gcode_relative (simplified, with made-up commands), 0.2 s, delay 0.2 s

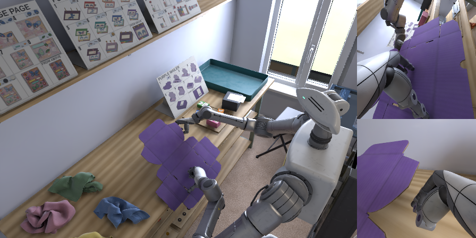R 769 -139 54, -1 68 -73, 96 22 19, 0, tips 23 48 87, 19 51 134, 7 47 80, -10 43 72. L 539 50 10, 60 3 -80, -48 81 -33, 75, tips 9 11 133, 16 -113 134, 7 -47 80, -10 -43 71. Base. Camera 36 859 1172, 46 -64 -62, -82 -58 -1

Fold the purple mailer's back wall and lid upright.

T1 G91 G1 X0.3 Y1.0 Z0.2 A0.3 B0.0 C0.0 S0.0
T2 G91 G1 X0.0 Y0.0 Z0.0 A0.0 B0.0 C0.0 S71.1
T2 M100 (thumb) 0.1 -1.0 0.2
